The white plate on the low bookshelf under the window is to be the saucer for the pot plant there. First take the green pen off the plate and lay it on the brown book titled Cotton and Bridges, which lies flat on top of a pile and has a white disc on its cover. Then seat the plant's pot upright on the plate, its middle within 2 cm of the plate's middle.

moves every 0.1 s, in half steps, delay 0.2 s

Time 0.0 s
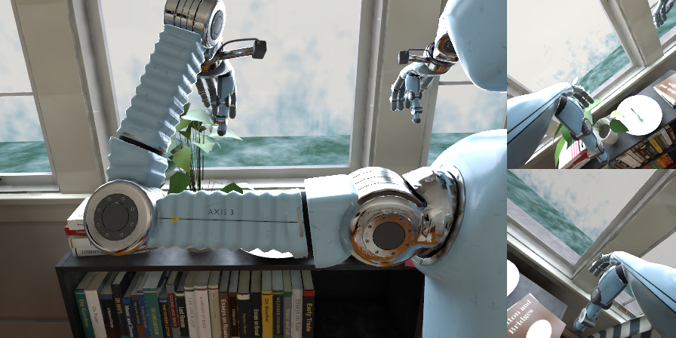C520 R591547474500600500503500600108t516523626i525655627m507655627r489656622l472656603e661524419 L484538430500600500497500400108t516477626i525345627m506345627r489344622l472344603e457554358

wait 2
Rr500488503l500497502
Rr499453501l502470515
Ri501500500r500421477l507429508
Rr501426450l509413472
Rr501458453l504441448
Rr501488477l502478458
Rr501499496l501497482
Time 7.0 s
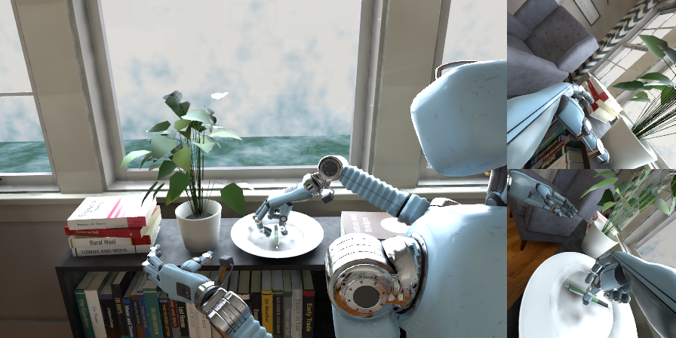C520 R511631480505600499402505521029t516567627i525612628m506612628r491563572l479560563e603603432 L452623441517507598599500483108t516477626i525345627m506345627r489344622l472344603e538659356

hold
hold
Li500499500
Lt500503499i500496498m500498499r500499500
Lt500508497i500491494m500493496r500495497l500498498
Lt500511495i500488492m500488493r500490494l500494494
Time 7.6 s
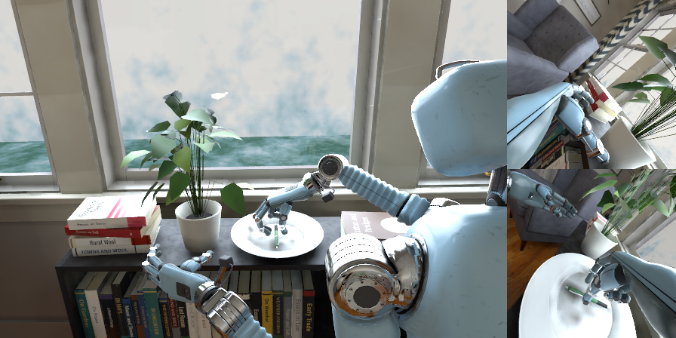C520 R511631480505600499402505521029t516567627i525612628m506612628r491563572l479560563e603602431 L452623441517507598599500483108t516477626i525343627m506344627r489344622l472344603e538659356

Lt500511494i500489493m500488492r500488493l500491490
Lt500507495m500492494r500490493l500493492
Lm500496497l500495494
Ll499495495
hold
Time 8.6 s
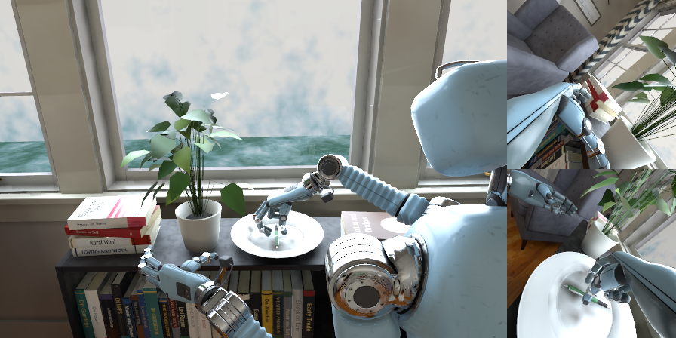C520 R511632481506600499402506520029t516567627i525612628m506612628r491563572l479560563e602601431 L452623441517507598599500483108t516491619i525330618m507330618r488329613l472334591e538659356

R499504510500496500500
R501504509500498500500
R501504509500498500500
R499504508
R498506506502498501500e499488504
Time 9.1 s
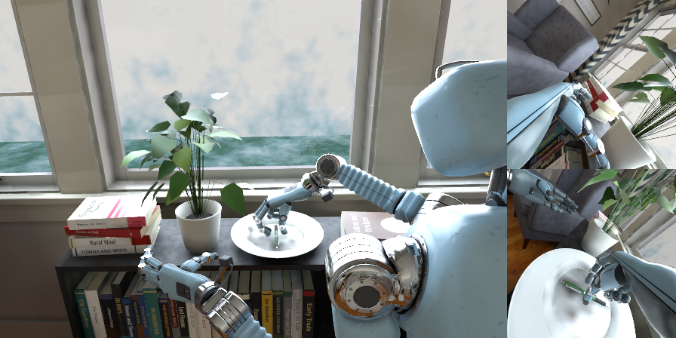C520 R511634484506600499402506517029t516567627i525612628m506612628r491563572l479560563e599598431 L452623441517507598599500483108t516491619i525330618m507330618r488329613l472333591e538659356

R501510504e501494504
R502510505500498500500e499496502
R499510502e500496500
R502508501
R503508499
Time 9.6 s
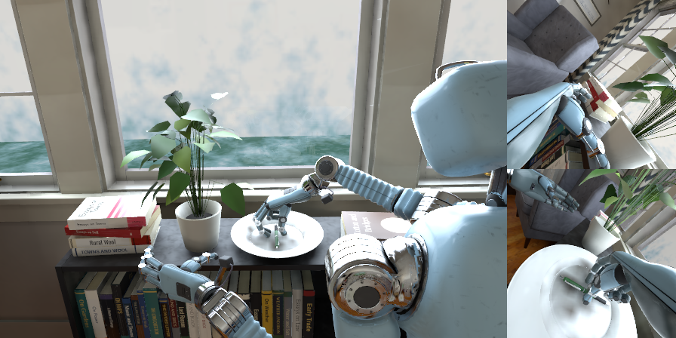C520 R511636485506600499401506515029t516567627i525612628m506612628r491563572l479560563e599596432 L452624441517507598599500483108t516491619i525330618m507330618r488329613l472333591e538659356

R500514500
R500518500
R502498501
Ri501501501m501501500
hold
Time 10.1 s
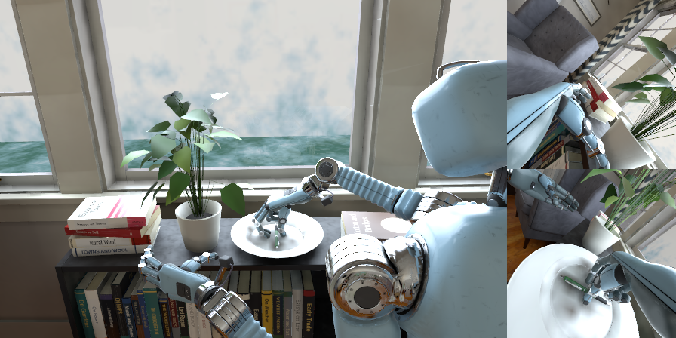C520 R511636485505600499401505515028t516567627i525611627m506612627r491563572l479560563e599596432 L452624441517507598599500483108t516491619i525330618m507330618r488329613l472333591e538659356

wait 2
R501500498
R501504498i499500500
R501510498
R500516500
R502520501i500501501m499500500e506500502
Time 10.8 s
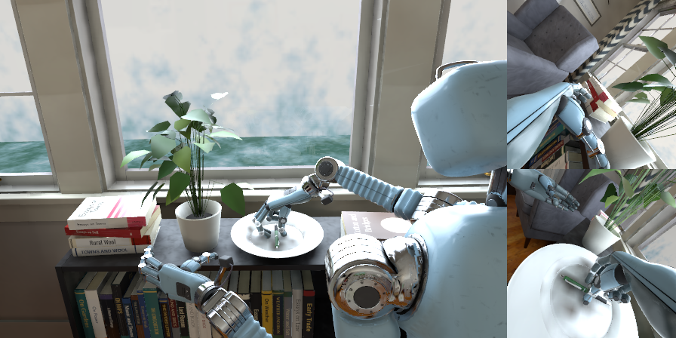C520 R511637485505600500401505515028t516567627i525611627m507612627r491563572l479560563e599597432 L452623441517507598599500483108t516491619i525330618m507330618r488329613l472333591e538659356

R504520501t500504502i500496502m500495501
Rt500506500
Rt500506499i501496502
Ri500496501m500495500
Ri500496501m500495500
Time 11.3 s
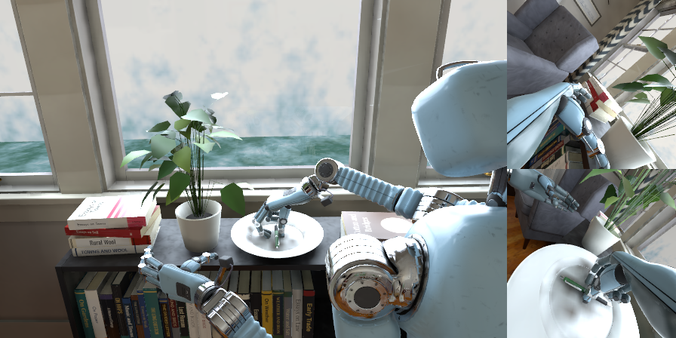C520 R510637485504600500401504515019t516572627i525607626m507607627r491563572l479560563e599596432 L452623441517507598599500483108t516491619i525330618m507330618r488329613l472333591e538659356

R506520500i500496501m500495500
R508520501i500496501m500495500 L500498500
Rt500506499i500496501m500495500
R508520501i500496501m500495500
Rt500502500i500496501m499500500
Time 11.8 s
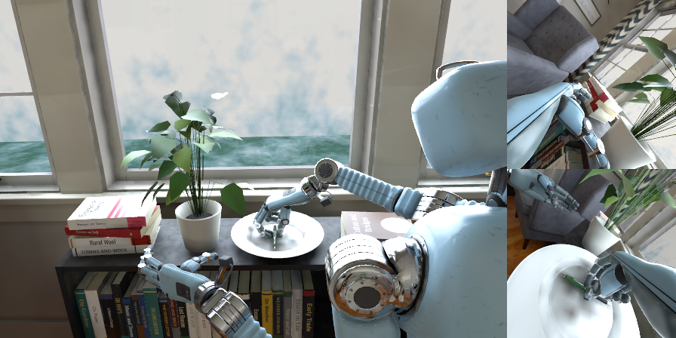C520 R510637485504600500401504515008t516576626i526602626m507599627r491563572l479560563e599596432 L452623441517507598599500483108t516491619i525330618m507330618r488329613l472333591e537659356

Rt500493502i500501501m499499500 L499502502
R506520502t500495501i499500501m500498500r500500498l501501498
Rt500497501i499500501r500499496l501500496
hold
Rt500502498i500497500m500496499r500500496l501500496
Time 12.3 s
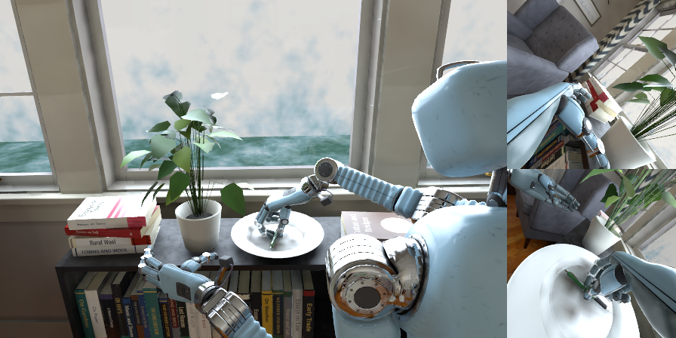C520 R510637485505600500401505515007t516575627i525600626m507598627r491563570l480561561e599595432 L452623441517507598599500483108t516491619i525330618m507330618r488329613l472333591e538659356

R506520502r500500496l501500496
R506520502
Ri500498501m499497500r499500496l500500497
hold
R507514505r499501497l500501497
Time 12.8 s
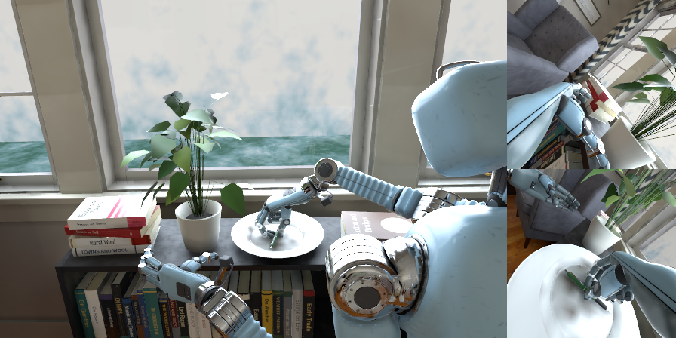C520 R511637485505600500401505515006t516575626i525598626m507596627r491562563l479561555e599596432 L452623441517507598599500483108t516491619i525330618m507330618r488329613l472333591e538659356

R509506505
R511492506499502497500
R509474505r500502498
R506454500
R510446497
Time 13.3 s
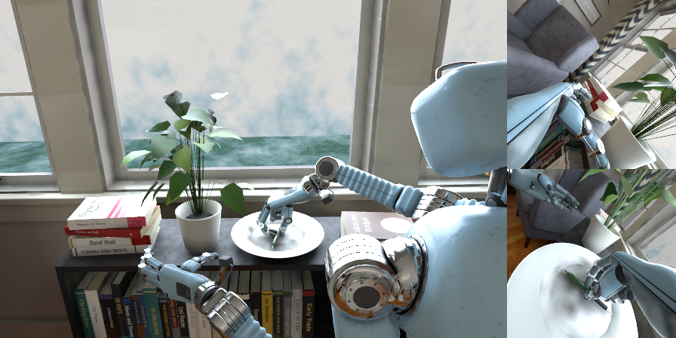C520 R512635486506600499401506516005t516575626i525598627m506596627r491563561l479562553e600594433 L452623441517507598599500483108t516491619i525330618m507330618r488329613l472333591e538659356

R514454496
R512466496
R508480496
hold
R502498501
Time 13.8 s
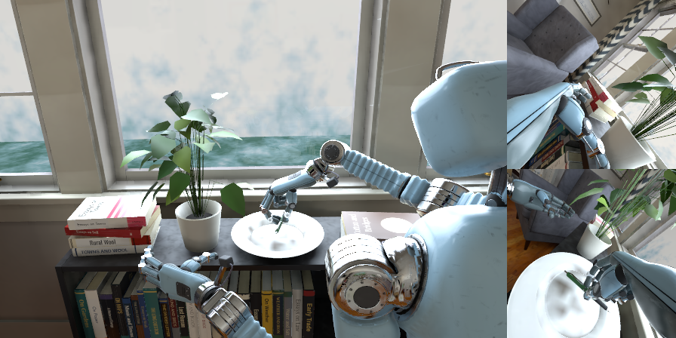C520 R515624485506600499401506516005t516575626i525598627m506596627r491564560l479562553e604591435 L452623441517507598599500483108t516491619i525330618m507330618r488329613l472333591e538659356

hold
hold
R512492496500506500500 L501500504
R528482493500512500500 L501500509e491500495
R549472492500518500500 L502498511500502500500e487498489
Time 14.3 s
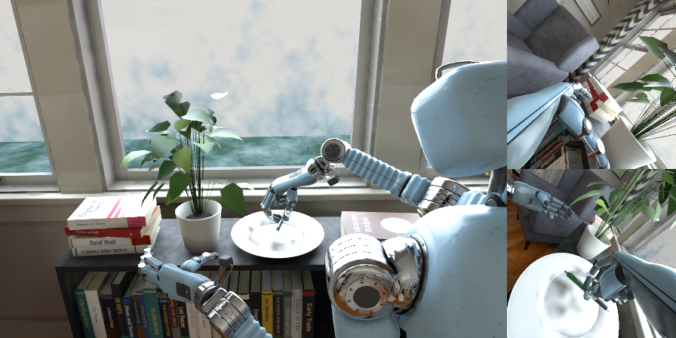C520 R516623485506600499402506517005t516575626i525598627m506596627r491564560l479562553e605592435 L452624442517507598599500483108t516491619i525330618m507330618r488329613l472333591e538659356

R562466488500524500500 L500500511e487498493
R573466485500530500500 L501500515500502500500e488500498
R581472486500532500500 L502500518e487502500
R588478484498532499500 L502500520500502500500e487500502
R591486483498534499500 L502500520e486500504
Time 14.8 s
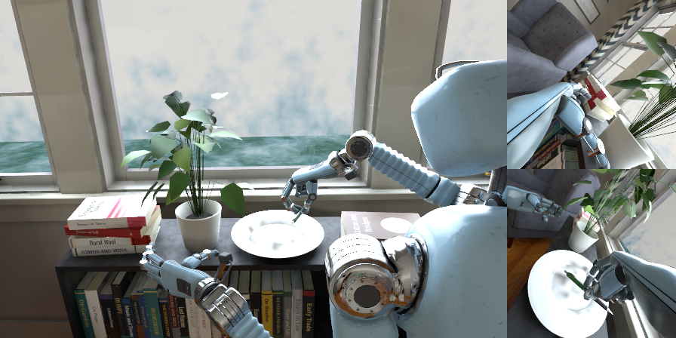C520 R533615482505600499409505541005t516575626i525598627m506595627r491564560l479562553e626598438 L452623446518507598598500482108t516491619i525330618m507330618r488329613l472333591e534659355

R591494483498534499500 L501500522500502500500e488500509
R593502484498532499500 L501502522500504500500e493500514
R593502484498532499500 L502500520e495500515
R593502484498532499500 L502500520499502502500
R593502484498534499500 L501500522
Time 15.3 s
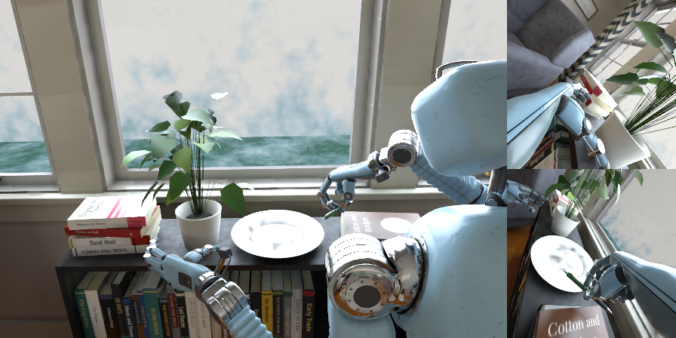C520 R558613477503600497427504568005t516575626i525598627m506595627r491564560l479562553e647604434 L452624452521506598598500479108t516491619i525330618m507330618r488329613l472333591e531659357

R591504483498532499500 L502500520500502500500
R577506487499528497500 L502500518
R559512489499524497500e538502482 L500500517500502500500
R539520492498516499500 L499500515
R525526496 L500500511
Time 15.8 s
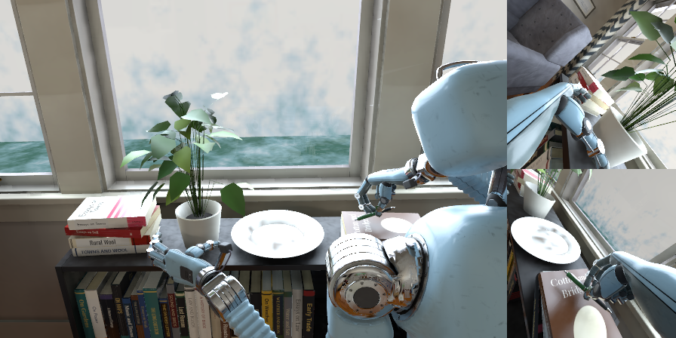C520 R580615473502600496448504586005t516575626i525598627m506595627r491564560l479562553e662607427 L453624457523507597597500477108t516491619i525330618m507330618r488329613l472333591e529659361

R511528500 L501500509
R504524499499500497500 L501500504500502500500
R503514499 L501500503
hold
R500500500
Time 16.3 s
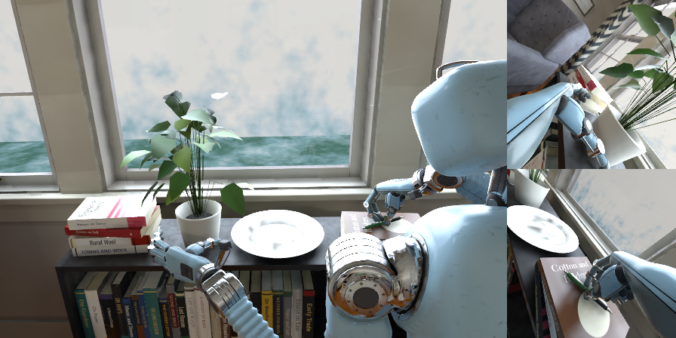C520 R583621472503600495451505587005t516575626i525598627m506595627r491564560l479562553e665610424 L453624459524507597597500476108t516491619i525330618m507330618r488329613l472333591e528659362

hold
Rt500501499
Rt500501500i500499500m500499500
Rt500499500i500501500m500501500
Rt500497500i500504500m500504500
Rt500496502i500506500m500506500
Rt500492500i500511500m500514500r500499505l501499503
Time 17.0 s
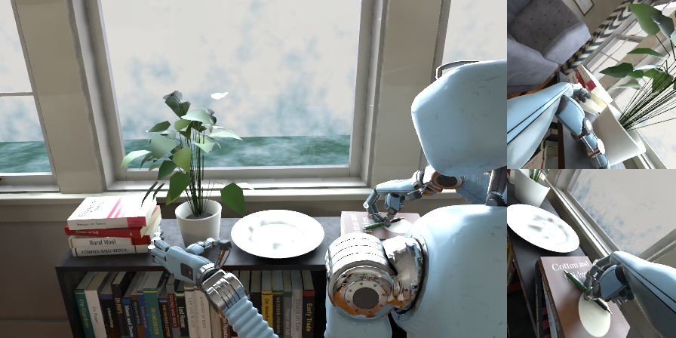C520 R583621472503600495451505587008t516573626i525599627m506597627r491564560l479562553e665610424 L453624459524507597597500476108t516491619i525330618m507330618r488329613l472333591e529659362

Rt500496500i500510500m500511500r500500505l501498505
Rt500500499i500508500r500500504l501499507
Ri500505500r499500503
Rt500502501r499500503l501501503
Rt500501499l501500502
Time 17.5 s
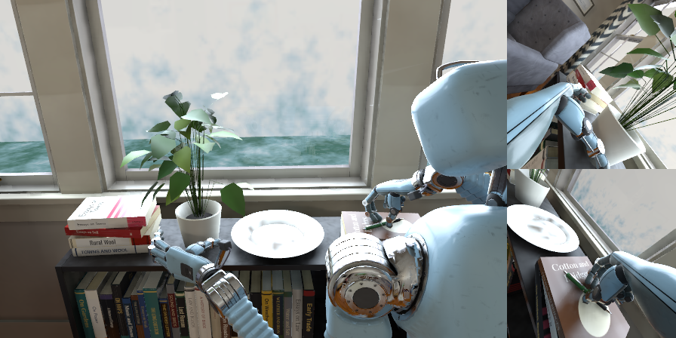C520 R583621472503600495451505587025t516568627i525611627m507610627r491563565l479560559e665610424 L453624459524507597597500476108t516491619i525330618m507330618r488329613l472333591e529659362

Rt500500498r500500503l501501502
Rt500499499i501501501r500500503
R500486500i501500501
R501470496r500500502l501500500
R508452488i500498500
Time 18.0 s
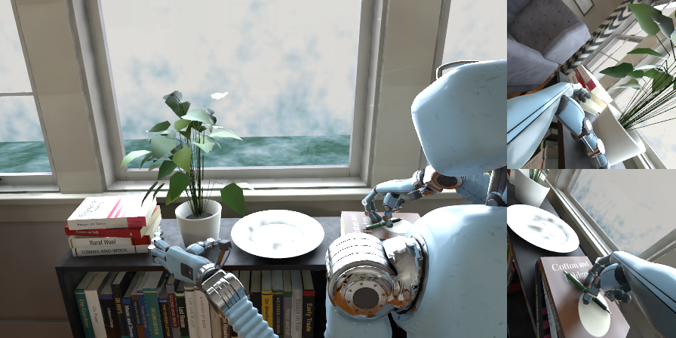C520 R584621472503600495451505587027t516568627i526613627m507610627r490564569l479561563e665609425 L453624459524507597597500476108t516491619i525330618m507330618r488329613l472333591e529659362

R517442474i499498500r500499502
R528444457
R537452443
R540464442500500500500i500499500e538472488
R535472449e546458484
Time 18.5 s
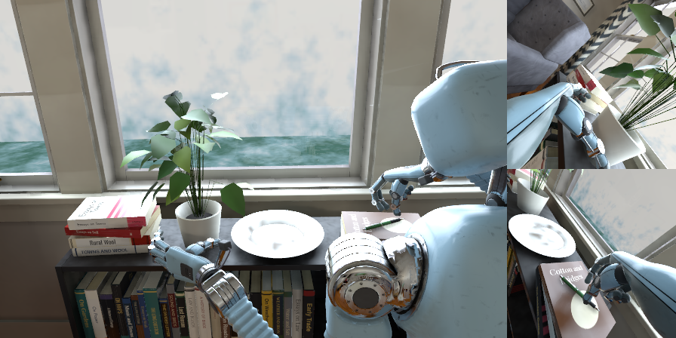C520 R588607465502600496451505587026t516568627i525611628m507610627r491563571l479560563e669602426 L453624459524507597597500476108t516491619i525330618m507330618r488329613l472333591e529659362

R526480462e534464487
R515486476e517480493
R508494488
hold
hold
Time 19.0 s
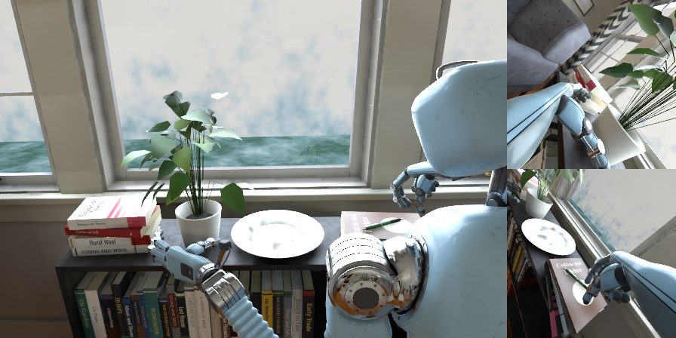C520 R595602454502600496451504587026t516568627i525610628m507610627r491563572l479560563e676596422 L453624459524507597597500476108t516491619i525330618m507330618r488329613l472333591e529659362

hold
L503498516
L508498532
L511498546498498499500
R498498499 L513496549
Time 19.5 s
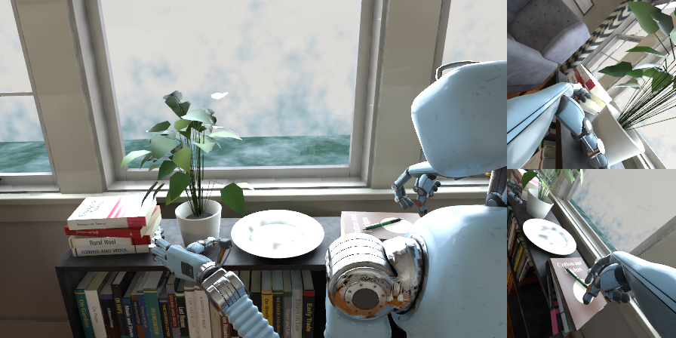C520 R595602454502600496451505587026t516568627i525610628m507610627r491563572l479560563e676596423 L454624463524507597597500476108t516491619i525330618m507330618r488329613l472333591e529659366

L512496544
L509496539
L509494535
L508494530
L507494528
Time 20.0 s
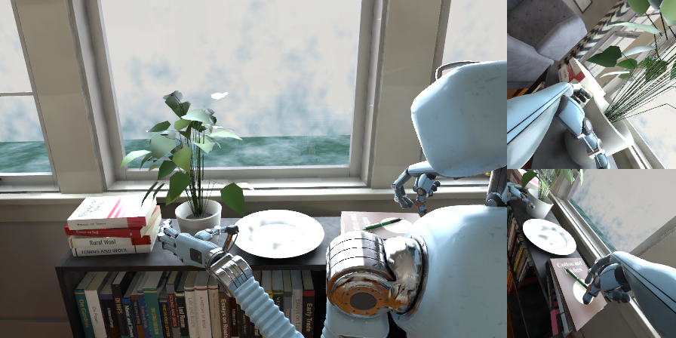C520 R595601454502600496451505587026t516568627i525610628m507610627r491563572l479560563e676595423 L457623475523507597597500477108t516491619i525330618m507330618r488329613l472333591e532657378

L506494525
L504496514
hold
R501500498
Lt500496502i500506504m500505504r500505504l500504505
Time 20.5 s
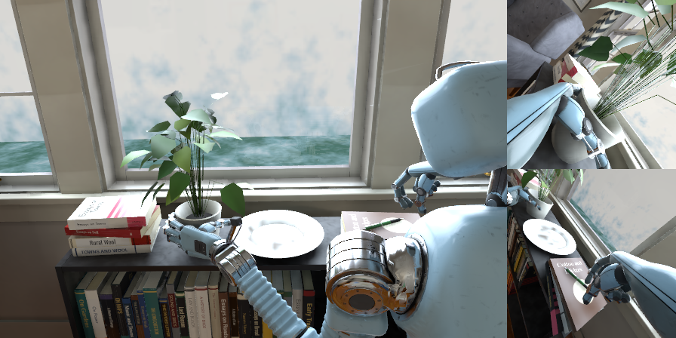C520 R595601454502600496451505587026t516568627i525610628m507610627r491563572l479560563e676596423 L458622480523507597597500477108t516491619i525330618m507330618r488329613l472333591e533656383

hold
Li500506504m500505504r500505504l500504505
Lt500495503i500505503m500505503r500505503l500504505
Li500505503m500505503r500505503l500504504
Lt500499501i500501500m500505503r500505503l500504504
Lt500503498m500505503r500505503l500506505
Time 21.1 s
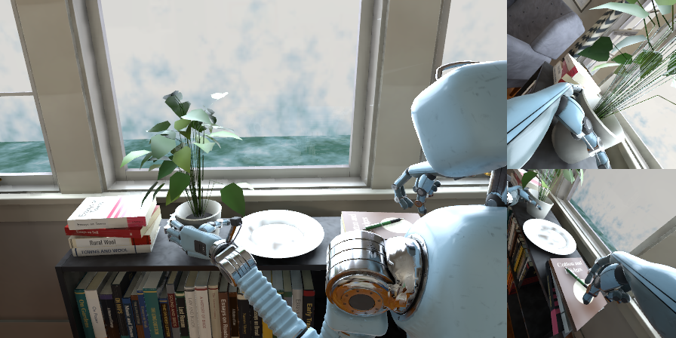C520 R595601454502600496451505587026t516568627i525610628m507610627r491563572l479560563e676596423 L458622480523507597597500477108t516486622i525337623m507337623r489336618l472340598e533656383

Lt500500499i500501500m500501500r500505503l500501501
Lt500492503i500506503m500502500
Lt500484506i499512505m500504500l499496497
Lt500480507i499516507m500508502r500504501
Li499516506r500505502l500501501
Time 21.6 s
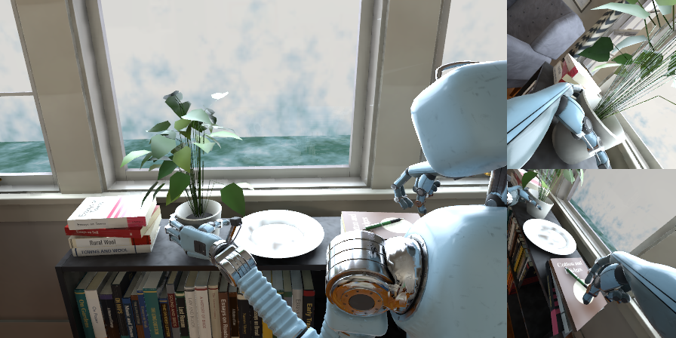C520 R595601454502600496451505587026t516568627i525610628m507610627r491563572l479560563e676596423 L458622480523507597597500477108t516483623i525338623m507340625r489342622l472345604e534656383

Lt500486504i499517507m500510503r500506502l500501501
Li499518507
Lr500506502
L502496501r500506502l500501501
L502486501t500489502i500525507m500517503r500506502
L500472500t500482502
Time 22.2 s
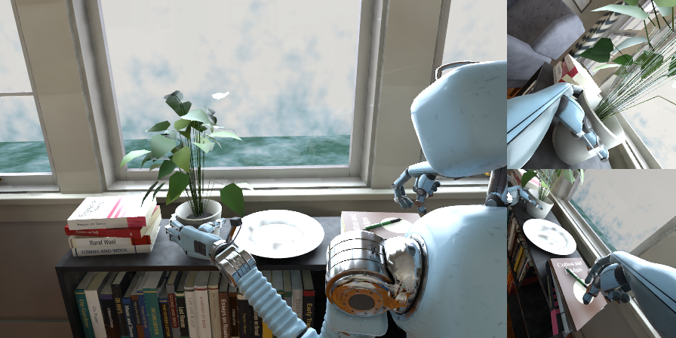C520 R595601454502600496451505587026t516568627i525610628m507610627r491563572l479560563e676596423 L458622480523507597597500477108t516474627i524341625m506342626r488345623l472345604e533656383

L503458499t501479502i500522506l500501501
L508450496
L511458498
L511468500t503479502r501504501l500501501
L506482500
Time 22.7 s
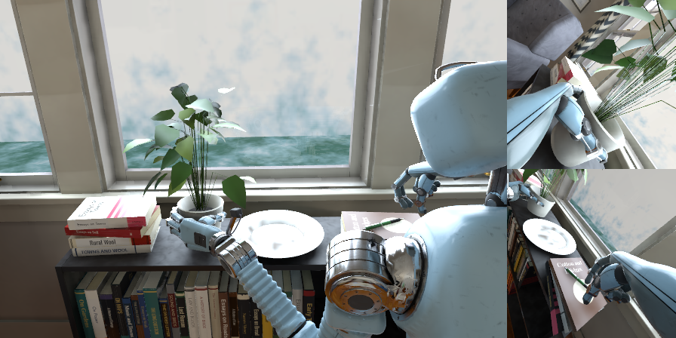C520 R595601454502600496451505587026t516568627i525610628m507610627r491563572l479560563e676596423 L459614480523508597597499477108t514475626i524344626m506346627r488347624l472346605e533655387

L503490499
Ll500501501
hold
hold
hold
L501494498
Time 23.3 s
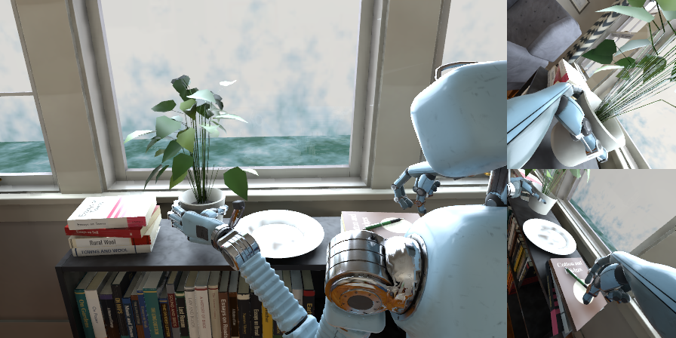C520 R595601454502600496451505587026t516568627i525610628m507610627r491563572l479560563e676596423 L460612480523508597597500477108t515474626i524344626m506346627r488347624l472348606e533654388

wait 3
L520494498502504501500
L542496500502508501500
L565496502500512500500t503480503i500520505r500505501
L582496503500516500500e514510460
L590496504502516501500e493514442
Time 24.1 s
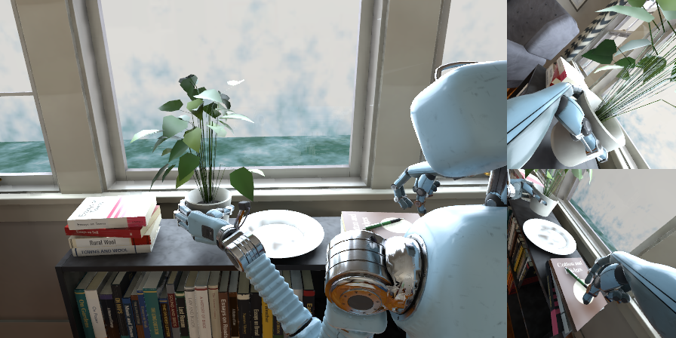C520 R595602454503600496451505587026t516568627i525610628m507610627r491563572l479560563e676596423 L468612480529507596596500471108t515474626i524344626m506346627r488347623l472348606e537655386

L594496503502518501500e483514439
L596498504502520501500e477512443
L596498504502520501500e471508450
L592500505500518500500e465506456
L583500504500518500500e461502465
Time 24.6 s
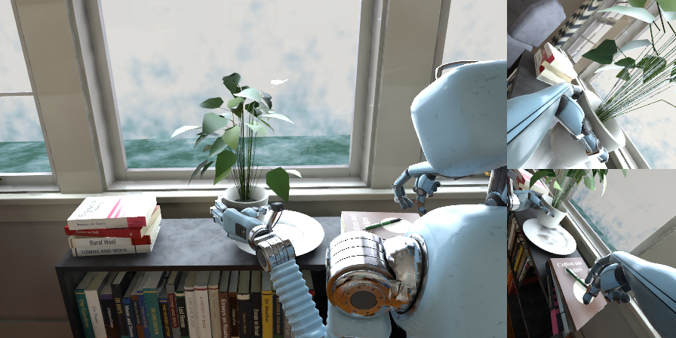C520 R595602454502600496451505587026t516568627i525610628m507610627r491563572l479560563e676596423 L495612482543507590590500457108t515475626i524344626m506346627r488348623l472348606e535658372

L563508501500514500500e463502468
L542516500502510501500i500519505r500505502e468500470
L525524500502508501500e474500472
L513524500500504500500e477498475
L505524498e482498479
